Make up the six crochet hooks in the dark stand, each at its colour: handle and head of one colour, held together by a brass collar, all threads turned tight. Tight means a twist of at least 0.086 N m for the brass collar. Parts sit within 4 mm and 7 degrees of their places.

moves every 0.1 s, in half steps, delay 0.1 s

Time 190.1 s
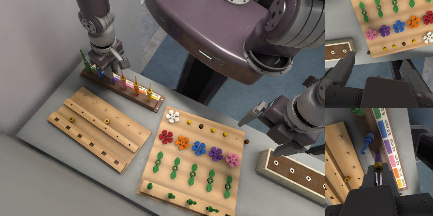C565 R471638343500600500574500567016e476512350 L573607282501600501429500570094e575484306

R493504499500622500500
R494504501500622500500
R494504501500616500500
R494504502502592499500
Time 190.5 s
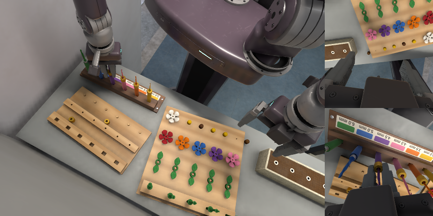C565 R469638342500600499599500488016e474512350 L573607282501600501429500570094e575484306

R497504503502562499510
R499504503500532500508
R499502503500512500500
R501498502
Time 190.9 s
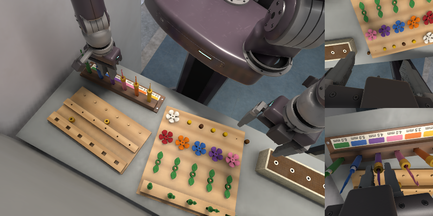C565 R469639342500600500592500460024e474513350 L573607282501600501429500570094e575484306

R501498502500492500500
R503498507500450500500
R506496513500406500500
R505496511498384501500
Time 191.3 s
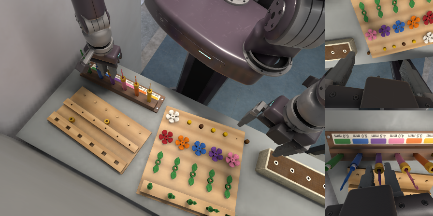C565 R469639344500600500600500493024e474513350 L573607282501600501429500570094e575484306

R503498507497378499500
R502498504499378498500
R501500502499378498500
R500500500500378500500
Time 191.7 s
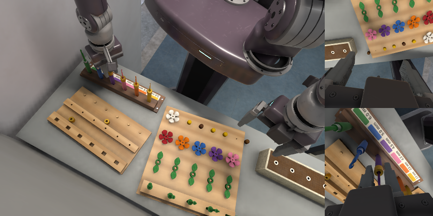C565 R469639344500600500568500573024e475512351 L573607282501600501429500570094e575484306

R501500502500378500500
R501498502499378498500
R501498502499380498500
R501500502500380500500
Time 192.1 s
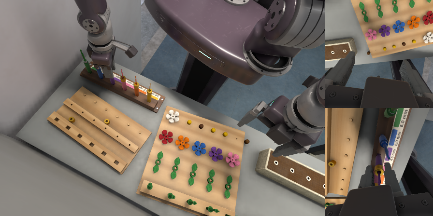C565 R469639344500600500487500599024e474512351 L573607282501600501429500570094e575484306

R501500502500378500500
R501500502499378498500
R501498502499378498500
R501498502499378498500
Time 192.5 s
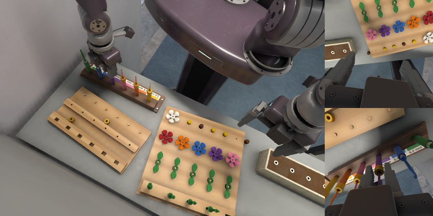C565 R469639344500600500415500552024e474512351 L573607282501600501429500570094e575484306

R501500502500380500500
R499500503498380501500e501502502 Le499500498
R501500502497378499500e508502509
R501498502499378498500e513502514 Le501504506
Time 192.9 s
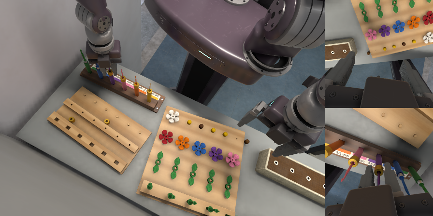C565 R469639344500600500406500467024e475513352 L573607282501600501429500570094e575484306

R502498504499378498500e508502509
R501498502499378498500
R501500502499378498500
R500500500499378498500
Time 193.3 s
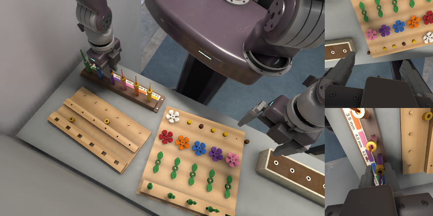C565 R469639344500600500466500406024e474513351 L573607282501600500429500570094e575485306

R500498500497384499500
R501498502498410501500
R501498502500440500476
R501498502500470500500
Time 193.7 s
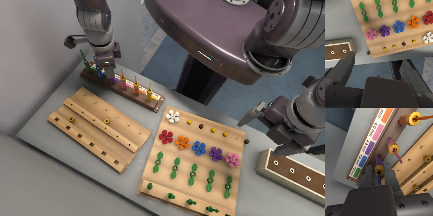C565 R469639344500600500532500405016e475512351 L573607282501600501429500570094e575485306

R501500502500490500500
hold
hold
hold
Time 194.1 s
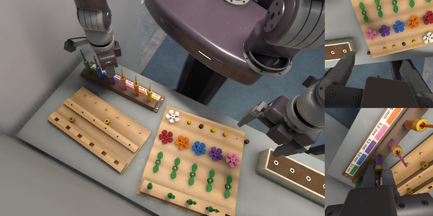C565 R469639344500600500537500407016e475512351 L573607282501600501429500570094e575485306

hold
hold
hold
R501500502500548500500
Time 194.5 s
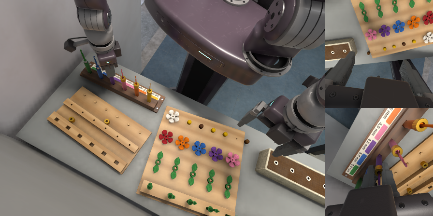C565 R469639344500600500536500407016e475512351 L573607282501600501429500570094e575485306

R501500502500598500500
R499500503500622500500
R499500503501622502500e508502509 Le499500498
R501500502503622501500
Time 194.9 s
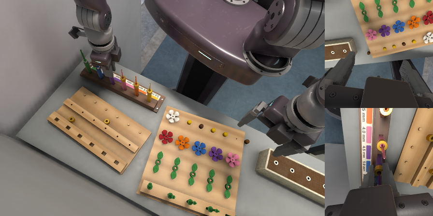C565 R469639344500600499460499408016e474512352 L573607282501600501429500570094e575484306

R501500502502622499500e504500500
R501500502500622500500
R501500502500622500500
R501500502500622500500
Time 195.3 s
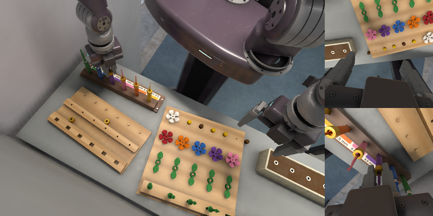C565 R469639344500600500404500473016e475513352 L573607282501600501429500570094e575484305

R501500502501622502500
R501500502503622501500
R499500503502620499500
R499500503500620500500
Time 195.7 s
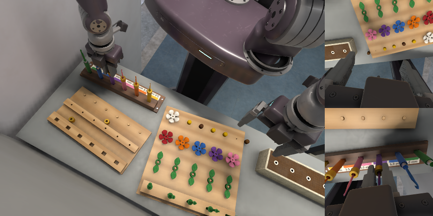C565 R469639344500600500418500558016e474513351 L573607282501600501429500570094e575484305

R501500502501622502500
R502500504501622502500
R502500504501622502500
R500500504501622502500
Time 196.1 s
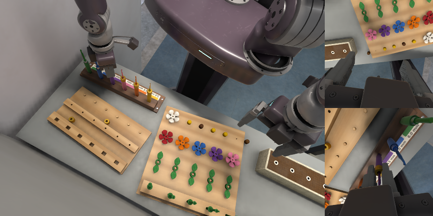C565 R469639344500600500493500600016e475513352 L573607282501600501429500570094e575484305

R500500504503622501500
R501500502502620499500
R501500502500620500500
R502500504501622502500
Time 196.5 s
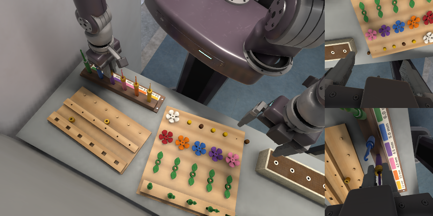C565 R469639344500600500573500568016e474513351 L573607282501600501429500570094e575484305

R502500504501622502500
R501500502501622502500
R501500502500616500500
R501500502500592500500
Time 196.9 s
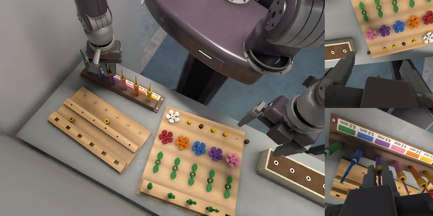C565 R469639344500600500599500488016e475513352 L573607282501600501429500570094e575484305

R501500502502562499510
R501500502502530499508
R501498502500510500500
R501498502
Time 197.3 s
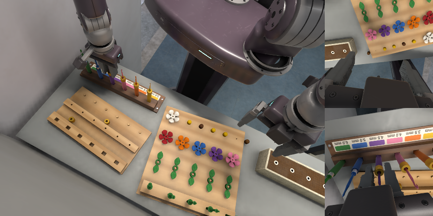C565 R469639344500600500591500459024e474513351 L573607282501600501429500570094e575484305

R501498502500490500500
R501500502500450500500
R501500502500406500500
R501498502499382498500
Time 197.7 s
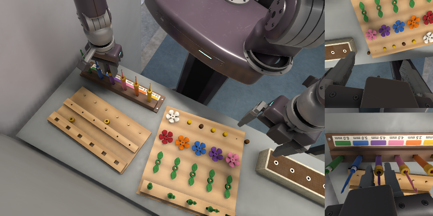C565 R469639344500600500600500492024e475513351 L573607282501600501429500570094e575484305

R501498502499376498500
R501500502499378498500
R498498501497378499500
R501498502497378499500
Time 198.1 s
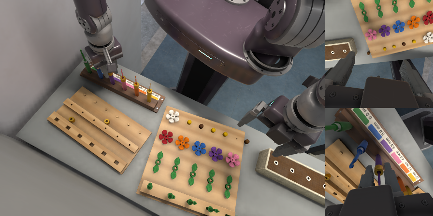C565 R469639344500600500568500573024e474513351 L573607282501600501429500570094e575484305

R501498502498378501500
R502500504500380500500
R501500502500380500500
R501500502499378498500
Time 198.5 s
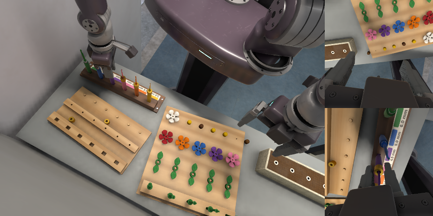C565 R469639344500600500487500599024e475513351 L573607282501600501429500570094e575484305

R501498502499378498500
R501498502500378500500
R501500502500378500500
R501500502499378498500
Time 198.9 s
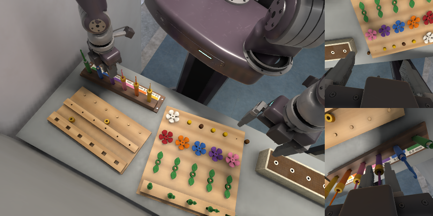C565 R469639344500600500415500552024e474513351 L573607282501600501429500570094e575484305

R501500502499380498500
R501498502498380501500
R501498502498378501500
R501500502499378498500
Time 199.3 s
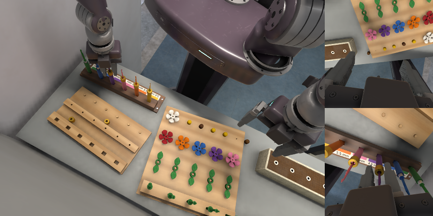C565 R469639344500600500406500467024e475513351 L573607282501600501429500570094e575484305

R501500502499378498500e507504512 Le498500501
R501500502500378500500e513502516
R501498502499378498500
R502498504499378498500
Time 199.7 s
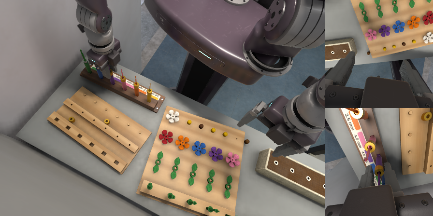C565 R469639344500600500466500406024e475513352 L573607282501600501429500570094e575484306

R500498500499384498500
R500498500498408501500
R501498502498438501476
R502498504500470500500
